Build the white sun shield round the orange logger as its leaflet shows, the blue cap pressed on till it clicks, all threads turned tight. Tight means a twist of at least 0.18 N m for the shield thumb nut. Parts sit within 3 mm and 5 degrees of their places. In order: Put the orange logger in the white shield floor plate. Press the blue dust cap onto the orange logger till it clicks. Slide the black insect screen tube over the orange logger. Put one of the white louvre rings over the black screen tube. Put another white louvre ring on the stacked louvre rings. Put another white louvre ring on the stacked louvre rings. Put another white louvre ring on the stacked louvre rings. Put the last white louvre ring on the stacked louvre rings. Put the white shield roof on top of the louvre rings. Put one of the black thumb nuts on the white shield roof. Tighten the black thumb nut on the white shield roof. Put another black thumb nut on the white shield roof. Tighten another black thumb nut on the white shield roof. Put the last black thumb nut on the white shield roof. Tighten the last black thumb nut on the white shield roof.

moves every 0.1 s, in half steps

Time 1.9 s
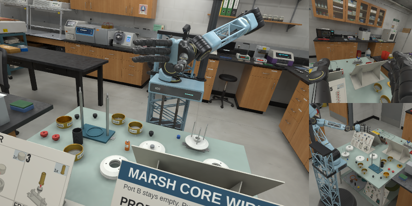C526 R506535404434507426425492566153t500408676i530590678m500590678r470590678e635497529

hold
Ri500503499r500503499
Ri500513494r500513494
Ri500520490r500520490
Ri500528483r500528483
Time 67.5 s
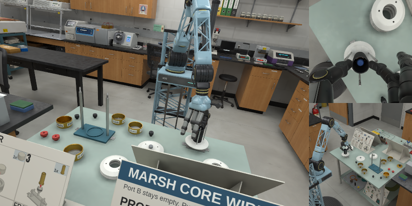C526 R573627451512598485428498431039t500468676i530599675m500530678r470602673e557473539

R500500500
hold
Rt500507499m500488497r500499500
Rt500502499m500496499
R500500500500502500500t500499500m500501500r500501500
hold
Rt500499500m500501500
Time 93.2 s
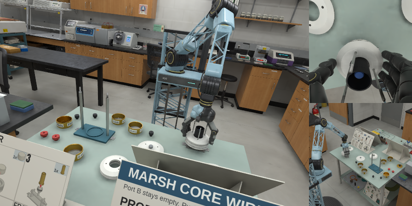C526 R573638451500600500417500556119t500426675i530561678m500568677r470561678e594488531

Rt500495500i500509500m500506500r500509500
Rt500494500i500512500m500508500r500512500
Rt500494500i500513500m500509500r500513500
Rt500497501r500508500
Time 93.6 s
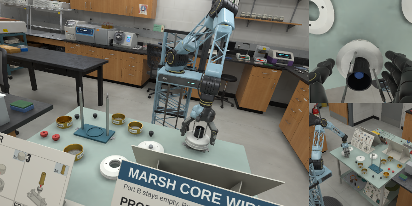C526 R573638451500600500417500556133t500420675i530573679m500576678r470574678e594488531

R500498500t500500501m500502501
R500482500e507494509
R498458499t500502500i500499500m500498500
R489436496498500499500t500497500i500503500m500502500r500503500
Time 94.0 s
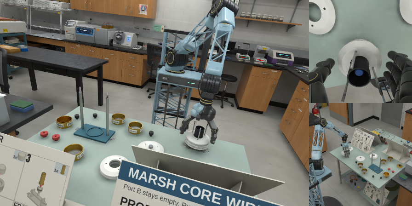C526 R573634451500600500417500556134t500421676i530577679m500578678r470577678e595487533

R474428489494500499500i500504500r500504500
R446440478486500501500m500503500
R422462466478500501500
R406486459473500503500
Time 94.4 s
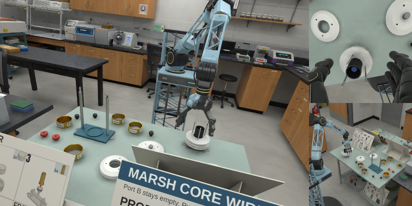C526 R563623446500600491417505555141t500417676i530581678m500581678r470581678e589480538

R399500455469500505500
R401506456469500505500
R400508457471500506500
R399508455480502507500
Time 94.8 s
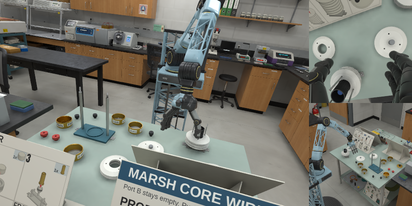C526 R543623436497596471416514553141t500417676i530581678m500581678r470581678e575478536

R401508456487502506500
R403510452494502506500
R400510453497500505500
R401508451500500504500
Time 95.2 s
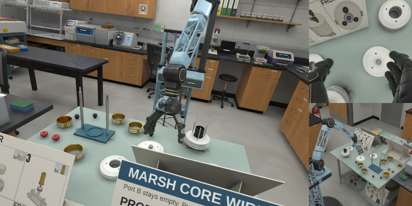C526 R523625427493594466416513553141t500417676i530581678m500581678r470581678e565483528

R401508451502500504500
R399508450509502501500
R399508450517502498500
R406506452524500495500
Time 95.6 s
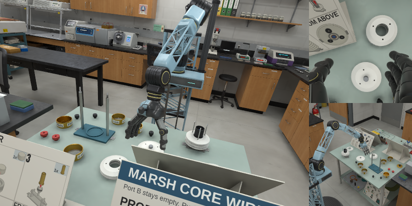C526 R503627417493596473417509554141t500417676i530581678m500581678r470581678e557494517

R415506455526500495500
R418506459525500494500
R424508460523500493500
R427508462520500493500
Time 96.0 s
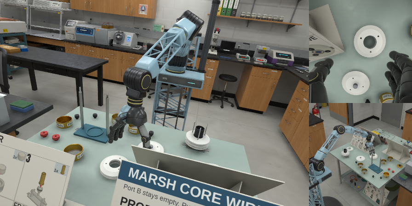C526 R486628408497600491417502555141t500417676i530581678m500581678r470581678e545513505

R431516467516500496500
R438526471511500497500
R455536478506500497500
R477540489
